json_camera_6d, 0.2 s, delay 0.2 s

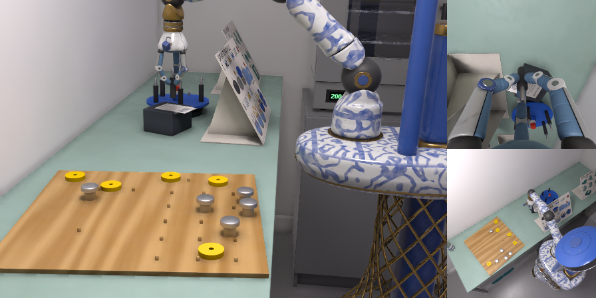R -155 -211 1687, -3 95 31, -79 -21 58, 13, tips 0 -13 146, 12 7 146, -14 8 146. Base. Camera 530, 2 -95 -32
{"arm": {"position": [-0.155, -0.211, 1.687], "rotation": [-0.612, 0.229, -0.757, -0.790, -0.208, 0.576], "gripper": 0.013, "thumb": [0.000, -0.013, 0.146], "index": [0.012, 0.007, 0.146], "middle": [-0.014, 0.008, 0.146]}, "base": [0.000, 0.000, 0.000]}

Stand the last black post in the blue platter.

{"arm": {"position": [-0.160, -0.262, 1.776], "rotation": [-0.613, 0.231, -0.756, -0.790, -0.211, 0.576], "gripper": 0.000, "thumb": [0.000, -0.001, 0.140], "index": [-0.003, -0.001, 0.137], "middle": [0.001, -0.001, 0.137]}, "base": [0.000, 0.000, 0.000]}
